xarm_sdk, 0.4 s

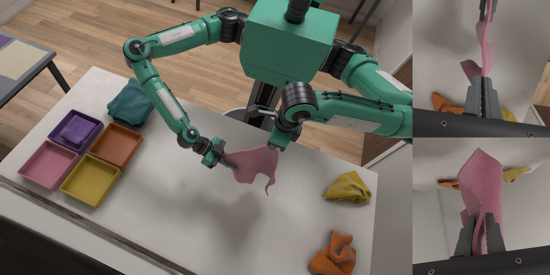R 569 -3 181, -3 93 -38, -100 -3 0, 13. L 565 87 403, 1 -1 -100, -100 0 -1, 3. Base. Camera 978 22 1049, -47 -17 -86, -40 91 4
right.set_servo_cartesian([568.6, -2.5, 180.7, 179.8, 67.8, -88.4])
right.set_gripper_position(100)
left.set_servo_cartesian([565.5, 86.9, 403.4, -179.6, -0.3, -90.1])
left.set_gripper_position(20)
base.move(0.0, 0.0, 0.0)

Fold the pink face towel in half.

right.set_servo_cartesian([568.4, -10.4, 184.2, 179.9, 67.8, -88.3])
left.set_servo_cartesian([565.6, 86.9, 403.4, -179.6, -0.3, -90.0])
left.set_gripper_position(25)
base.move(0.0, 0.2, 0.0)
